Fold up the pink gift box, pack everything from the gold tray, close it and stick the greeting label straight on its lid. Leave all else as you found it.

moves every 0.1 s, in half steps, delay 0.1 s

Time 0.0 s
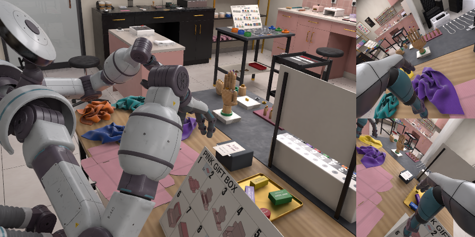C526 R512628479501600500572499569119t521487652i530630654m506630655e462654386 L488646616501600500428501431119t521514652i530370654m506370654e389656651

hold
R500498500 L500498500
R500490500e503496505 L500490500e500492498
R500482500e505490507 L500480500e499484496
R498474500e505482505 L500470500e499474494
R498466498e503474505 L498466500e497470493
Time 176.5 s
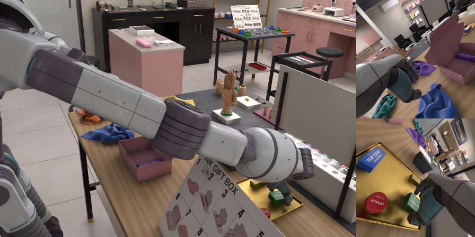C526 R597690490532594511468500595066t521515653i530602655m505602655e503588417 L432653602520598504404521484030t521468653i530417654m506417654e292580643

Rt500504500i500498500m500498500
Rt500507500i500495500m500495500 L500500500
hold
Ri500495500m500495500
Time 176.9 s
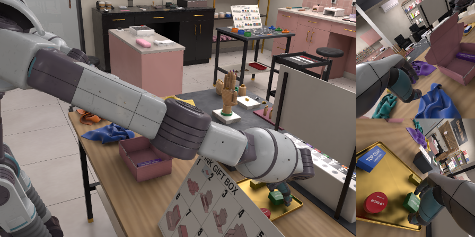C526 R597690490532594511468500595062t521518653i530600655m505600655e503588417 L432653602520598504404521484030t521468653i530417654m506417654e292580643

Rt500503500i500495500m500495500
Rt500503500i500495500m500495500
Rt500503500i500495500m500495500
Rt500503500i500494500m500495500
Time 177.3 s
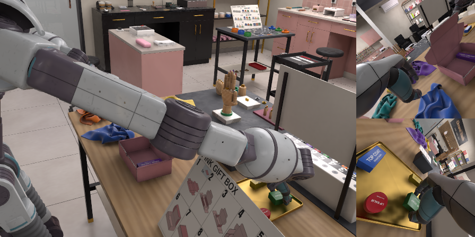C526 R597690490532594511468500595051t521522653i529594655m505594655e503588417 L432653602520598504404521484030t521468653i530417654m506417654e292580643

Rt500503500i500494500m500494500
Rt500504500i500494500m500494500
Rt500499500i500499500m500494500
R500496500t500506499i500496499m500499499
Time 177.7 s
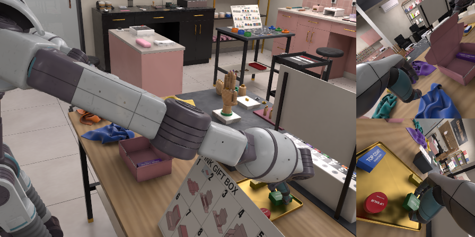C526 R597690490532594511468500595043t521524653i529588655m505588655e503588417 L432653602520598504404521484030t521468653i530417654m506417654e292580643

R500488500t501512498i500493498m500498498
R502472501t501519497i500490498m501497498
R502456501t501517497i500490498
R500438500t501517497i500489498m500494499
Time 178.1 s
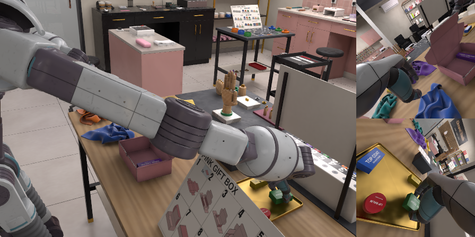C526 R597687490532594511468500595041t521525653i530587655m506588654e503586416 L432653602520598504404521484030t521468653i530417654m506417654e292580643

R501430498
R500454500
R500484500
hold
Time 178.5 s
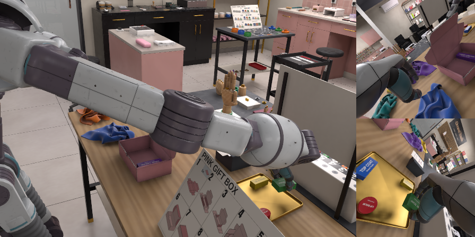C526 R598675490533594511468500595041t521526653i530587655m505587655e503579410 L432653602521598504404521484030t521468653i530417654m506417654e292580643

hold
hold
hold
R497500501
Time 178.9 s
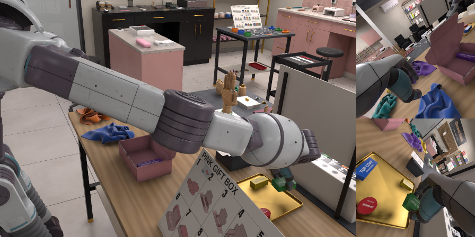C526 R598675490532594511468500595041t521526653i530587655m505587655e503580410 L432653602520598504404521484030t521468653i530417654m506417654e292580643

R496500500
hold
hold
hold
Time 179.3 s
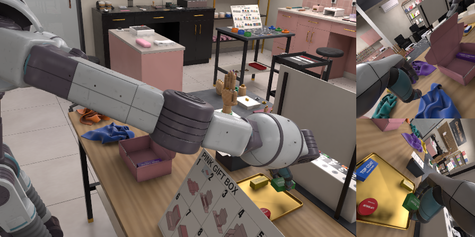C526 R597675490532594511468500595041t521526653i530587655m505587655e503580409 L432653602520598504404521484030t521468653i530417654m506417654e292580643

R460482509e493474461
R419464519e485452427
R400454521e480446420
R397458522e480452434
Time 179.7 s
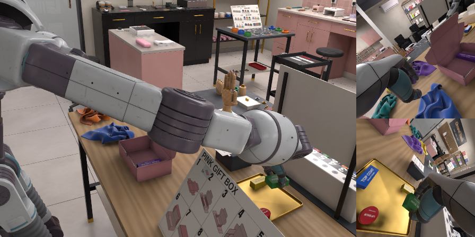C526 R589672492533594510469500595041t521526653i530587655m505587655e502574401 L432653602520598504404521484030t521468653i530417654m506417654e292580643

R399460523e482454442
R402458525e482454451
R399462523
R402456522
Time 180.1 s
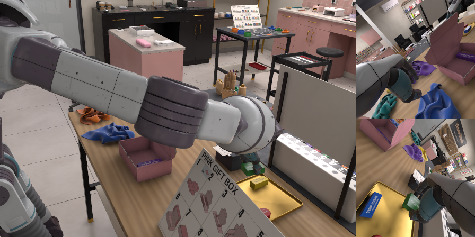C526 R566663497533594510469500595041t521526653i530587655m505587655e498564389 L432653602520598504404521484030t521468653i530417654m506417654e292580643

R398460520499498502500
R400462521499496502500e488462474
R400462521e488464478
R401466519499494502500e488470480
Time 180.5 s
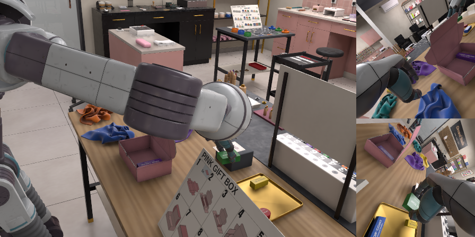C526 R545654502533594511468500595041t521526653i530587655m505587655e494555381 L432653602520598504404521484030t521468653i530417654m506417654e292580643

R399466518500494500500e488476480
R396474515501494503500e488482483
R393480513501494503500
R395482512
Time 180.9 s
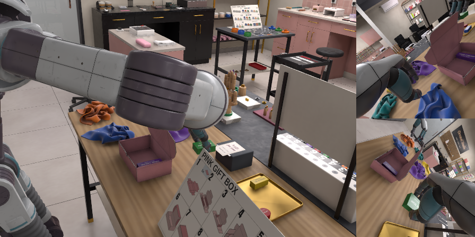C526 R522648506532594512464500593041t521526653i530587655m505587655e491550377 L432653602520598504403521484030t521468653i530417654m506417654e292580643

R393498504499496502500
R393506504500494500500
R398516516500494500500
R405528533
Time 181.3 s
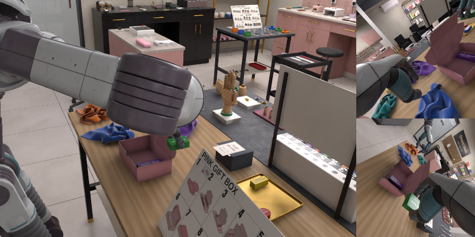C526 R499646507532594513461500592041t521526653i530587655m505587655e489551374 L432653602520598504404521484030t521468653i530417654m506417654e292580643

R420536556501496503500e536538556
R435538575501494503500e547544580
R451540587500494500500e549552594
R461542595502494501500e543556600
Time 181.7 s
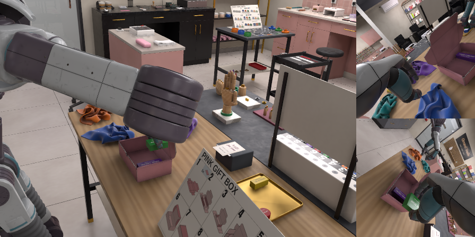C526 R481653518531594514458500591041t521526653i530587655m505587655e496559385 L432653602520598504404521484030t521468653i530417654m506417654e292580643

R471540597e537554604
R476542596503496499500
R477548594
R482554589
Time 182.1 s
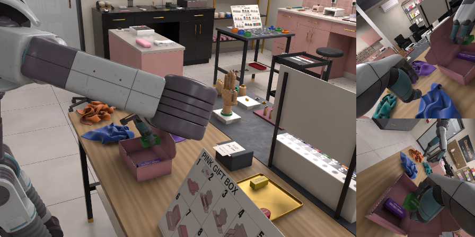C526 R474663539530594515455500589041t521526653i530587655m505587655e505571408 L432653602520598504403520484030t521468653i530417654m506417654e292580643

R489574571
R498588548
R501586521e487556529
R503572504
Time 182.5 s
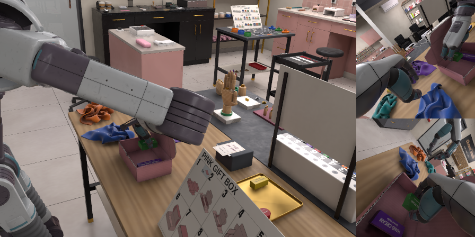C526 R471678555530594515455500589041t521526653i530587655m505587655e505586425 L432653602520598504403521484030t521468653i530417654m506417654e292580643

R504550497
R499532497500500500500
R501514498
hold
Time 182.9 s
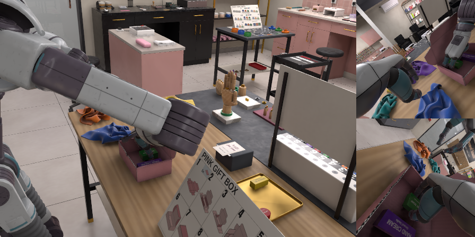C526 R471689555530594516455500589041t521526653i530587655m505587655e503592427 L432653602520598504404521484030t521468653i530417654m506417654e292580643

hold
hold
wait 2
R502500501
L498500499
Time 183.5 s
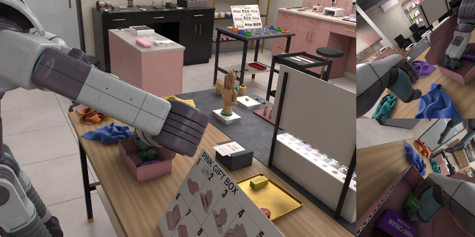C526 R471690555530594516455500589041t521526653i530587655m505587655e503593427 L432653602520598504404521484030t521468653i530417654m506417654e292580643

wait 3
Rt501509499i500494499m500497499
Rt500501500i500499500m500499500
Rt500499500i500501500m500501500
hold
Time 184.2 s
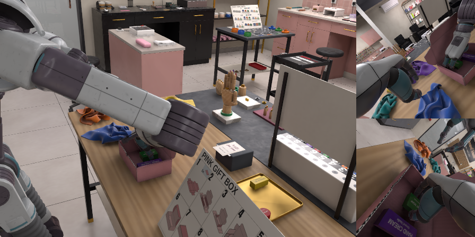C526 R472690555530594516455500589042t521524653i530587655m505588655e503593427 L432653602520598504404521484030t521468653i530417654m506417654e292580643

Rt500500499i500501500m500502500
Rt500499500i500501500
Rt500496500i500505500m500504500
Rt500495500
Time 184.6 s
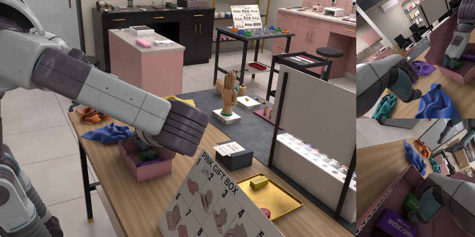C526 R472690555530594516455500589046t521523653i530589655m505590655e503593427 L432653602520598504404521484030t521468653i530417654m506417654e292580643

Rt500498500i500505500m500504500
Rt500501500i500502500
hold
Rt500502500
R496486498i500499500
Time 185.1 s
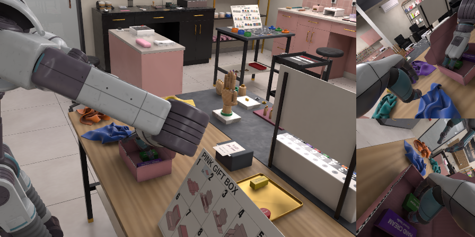C526 R472690555530594516455500589052t521521653i530594655m505594655e503593427 L432653602520598504404521484030t521468653i530417654m506417654e292580643

R488460494
R483430485
R487410478
R499406462e511432456
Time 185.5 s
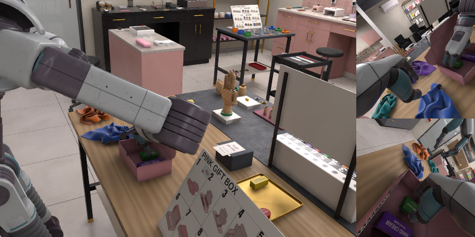C526 R469682554530594516455500589051t521522653i530593655m505594655e504589424 L432653602520598504404521484030t521468653i530417654m506417654e292580643

R517420439e506424436
R532434420e496424415
R539448410e485426405
R544452408e477426403
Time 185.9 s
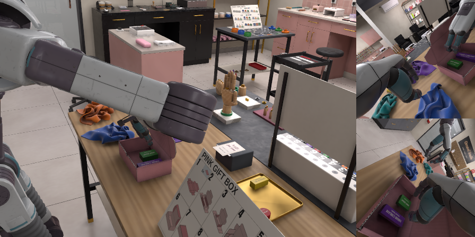C526 R472664542531594516455500589051t521522653i530593655m505594655e505574410 L432653602520598504404521484030t521468653i530417654m506417654e292580643

R544456408e470426404
R547460407t500497500i500503499m501503499e464428408
R554460411496502503500t500495500i500506499m501505499
R563466415494504508500t500495500i500506500
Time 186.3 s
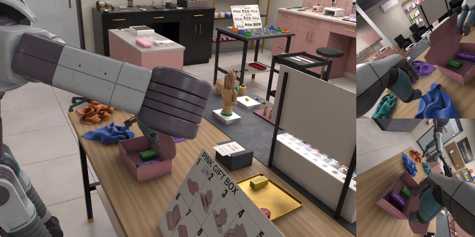C526 R481654522531594516455499589052t521522653i530594655m505595655e498559388 L432653602521598504404521484030t521468653i530417654m506417654e292580643

R573470422491504513500m500503500e462452438
R583472434492506516500e464480451
R592480446491508518500
R603490460491508518500
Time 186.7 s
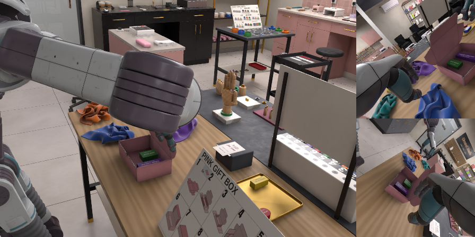C526 R496648505524596512458499591062t521517653i530600655m506599654e489550374 L432653602521598504404521484030t521468653i530417654m506417654e292580643

R611500475492506516500
R613512481492506516500
R610520477492506516500e525508535
R605526470495506511500e522510531
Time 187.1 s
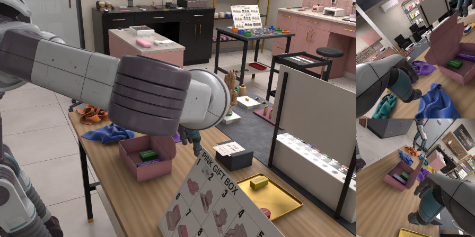C526 R518647498511599505462499592062t521517653i530600655m506599654e490551375 L432653602520598504404521484030t521468653i530417654m506417654e292580643

R599530463e515518523
R593538457e512524520
R592540455e512524522
R591544454e512528524
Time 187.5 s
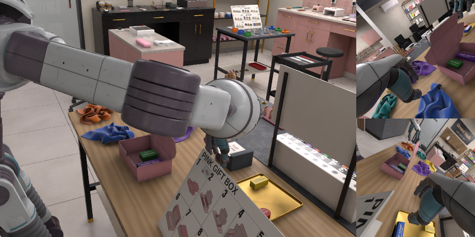C526 R540654490506600503464499593062t521517653i530600655m506599654e494555381 L432653602520598504404521484030t521468653i530417654m506417654e292580643

R589544453e513528527
R587546452498500499500e515532532
R585546451e517534538
R586546449e519536543
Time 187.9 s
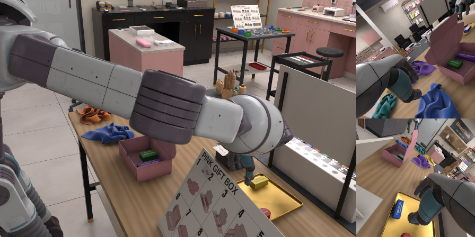C526 R559663480506600503464499593062t521517653i530600655m506599654e497562387 L432653602520598504404521484030t521468653i530417654m506417654e292580643

R586548449e519540550
R569538461e517534547
R535518480e508516524
R509504496499502497500e502502505
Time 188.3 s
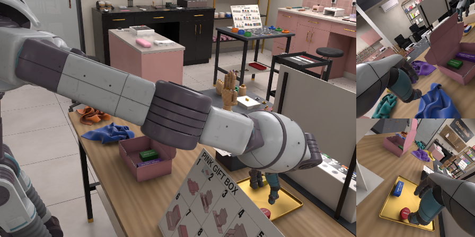C526 R577673470506600503464499593062t521517653i530600655m506599654e501570397 L432653602520598504403521484030t521468653i530417654m506417654e292580643

Re501498498
hold
hold
R502498501500500500500
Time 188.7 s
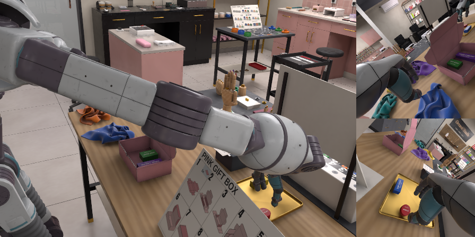C526 R578673469506600503465500593062t521517653i530600655m506599654e501570398 L432653602520598504404521484030t521468653i530417654m506417654e292580643

R502500501 L502500501
R502500501 L502500501
hold
hold
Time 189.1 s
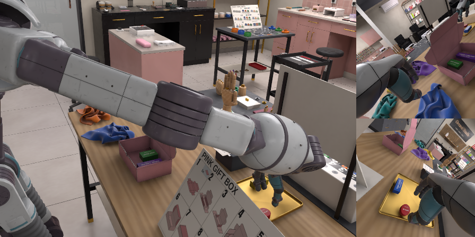C526 R578673469506600503464500593062t521517653i530600655m506599654e501570398 L432653602520598504404521484030t521468653i530417654m506417654e292580643

R501542498
R502582496
R500586496e503548533
R502552501e503526521
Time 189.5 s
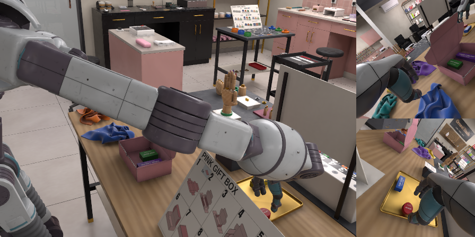C526 R578682469506600503464500593062t521517653i530600655m506599654e501576401 L432653602520598504403521484030t521468653i530417654m506417654e292581643

R495522513e501510512
R487510525e501504507
R489502526e502498505
R490506524
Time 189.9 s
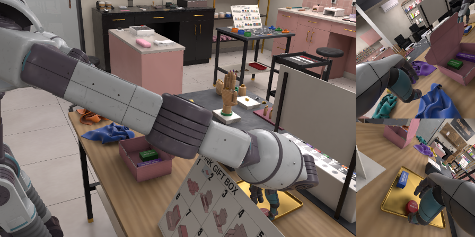C526 R578689471506600503465500593062t521517653i530600655m506599654e502580405 L432653602520598504404521484030t521468653i530417654m506417654e292580643

R493510519
R494512512
R497508505
hold
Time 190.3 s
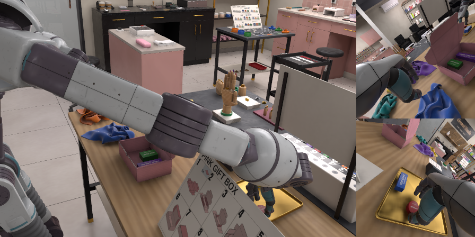C526 R576691475506600502464500593062t521517653i530600655m506599654e502580406 L432653602520598504403521484030t521468653i530417654m506417654e292580643

hold
Rt500503500i500498500m500499500
Rt500506500i500495500m500495500
Ri500495500
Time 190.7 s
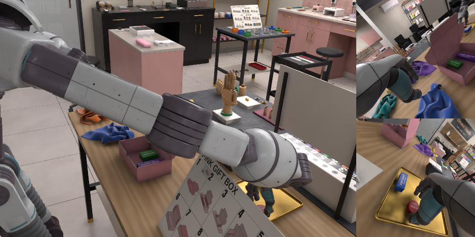C526 R576691476507600503464500593062t521517653i530599655m506599654e502581406 L432653602520598504404521484030t521468653i530417654m506417654e292580643

Rt500505500i500495500m500495500
Rt500504500i500494500m500496500
Ri500494500m500496500
Rt500503500i500494500m500496500
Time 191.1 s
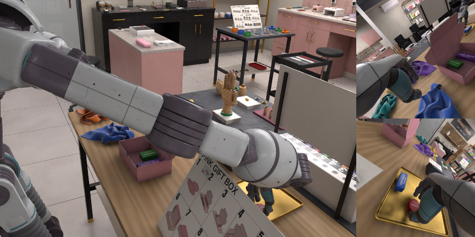C526 R576691476506600503464500593049t521523653i530593655m506593654e502581406 L432653602520598504404521484030t521468653i530417654m506417654e292580643

Rt500504500i500494500m500496500
Rt500504500i500494500m500496500
Rt500504500i500494500m500496500
Rt500504500i500494500m500496500
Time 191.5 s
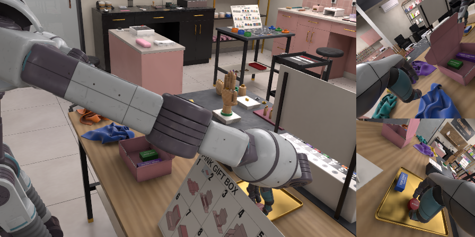C526 R576691476506600503464500593039t521527653i530585655m506588654e502581406 L432653602520598504404521484030t521468653i530417654m506417654e292580643

Rt500499500i500499500m500496501
Rm500496500
R500496500i500500499m500495500
R500488500m500495500
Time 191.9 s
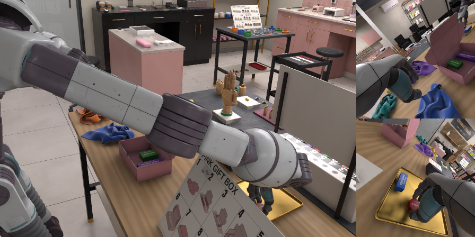C526 R576691476506600503464500593037t521526654i530584655m506584655e502581406 L432653602520598504404521484030t521468653i530417654m506417654e292580643

R500472500m500495500
R500458500m500495500
R502438501m500495500e502460479
R500432500m500495500e501456476
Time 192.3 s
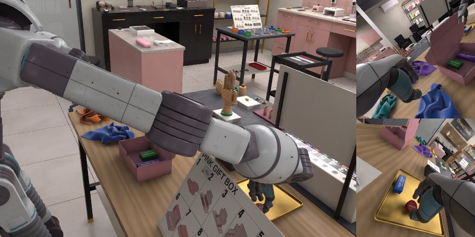C526 R576685476507600503465500593034t521526653i530584654m506577655e502577403 L432653602520598504404521484030t521468653i530417654m506417654e292580643

R500454500m500495500
R498486499m500495500
Rm500495500
Rm500495500
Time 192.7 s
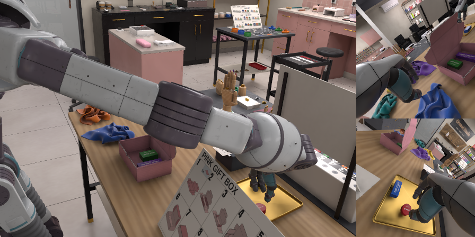C526 R575676475507600503465500593030t521527653i530584654m506571655e502571400 L432653602520598504404521484030t521468653i530417654m506417654e292580643

Rm500495500
R500500500t500507499i500498499m500499499
Rt501513498i500493499m500498498
Rt500504500i500499500m500498500
